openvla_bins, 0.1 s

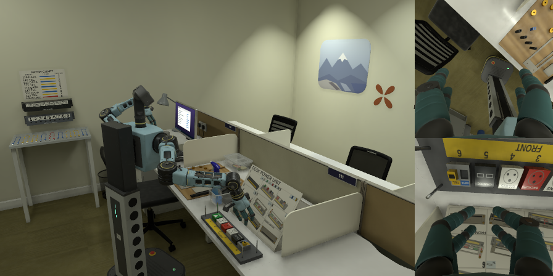R 183 386 1478, 31 86 40, -48 -22 85, 28, tips 19 -22 131, 19 22 131, -19 22 131, -19 -22 131. L -436 -85 2233, 2 96 29, 91 11 -40, 112, tips 19 66 131, 19 -66 131, -19 -66 131, -19 66 131. Base. Camera 1672, -2 -96 -28

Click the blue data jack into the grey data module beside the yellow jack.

127 112 145 127 123 127 64 128 128 128 128 128 128 128 128 128 128 128 128 128 128 128 128 128 128 255 128 128 128 128 128 128 128 128 128 128 128 128 128 128 128
